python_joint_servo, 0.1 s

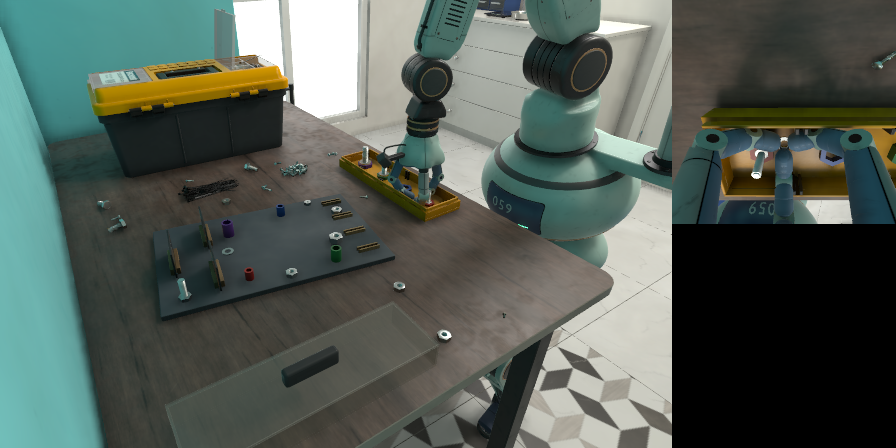R joints 14 13 141 10 16 99, 260 -71 8, -2 1 -100, -52 -85 0, 10, tips 0 -13 133, 11 6 133, -11 6 133. Torso joints 161. Base. Camera 835 505 453, -46 -71 -53, -83 55 -1
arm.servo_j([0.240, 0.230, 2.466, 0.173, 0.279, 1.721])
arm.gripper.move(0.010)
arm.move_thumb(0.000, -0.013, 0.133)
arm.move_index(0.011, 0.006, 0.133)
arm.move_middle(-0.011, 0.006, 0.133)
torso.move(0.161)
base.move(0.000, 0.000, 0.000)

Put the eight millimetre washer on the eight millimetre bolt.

arm.servo_j([0.241, 0.220, 2.466, 0.168, 0.290, 1.725])
arm.gripper.move(0.000)
arm.move_thumb(0.000, -0.009, 0.131)
arm.move_index(0.006, 0.004, 0.129)
arm.move_middle(-0.006, 0.003, 0.130)
